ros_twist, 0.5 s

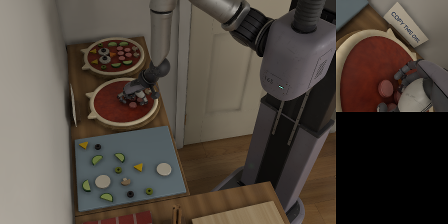R 359 -398 22, 0 0 -100, 64 -77 0, 32, tips 12 9 91, 13 70 92, 5 36 62, -8 34 55. Base. Camera 929 390 987, -48 -50 -72, -73 68 1

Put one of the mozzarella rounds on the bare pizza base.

twist: {linear: {x: 0.045, y: 0.117, z: 0.050}, angular: {x: 0.00, y: 0.00, z: 0.00}}
gripper: {position: 0.032}
thumb: {thumb_x: 0.000, thumb_y: 0.000, thumb_z: 0.000}
index: {index_x: 0.000, index_y: 0.000, index_z: 0.000}
middle: {middle_x: 0.000, middle_y: 0.000, middle_z: 0.000}
ring: {ring_x: 0.000, ring_y: 0.000, ring_z: 0.000}
cmd_vel: {linear: {x: 0.000, y: 0.000}, angular: {z: 0.000}}
